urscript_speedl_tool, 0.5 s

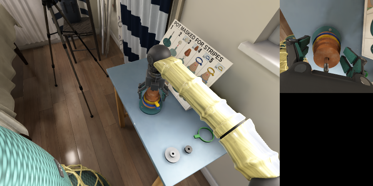R 82 571 445, -1 100 0, 100 1 -9, 98. Camera 1413, 3 78 63, 100 -4 0

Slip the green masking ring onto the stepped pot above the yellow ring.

speedl(in_tool([-0.015, 0.030, -0.142, 0.01, -0.01, 0.10]), a=5)
rq_move(31)
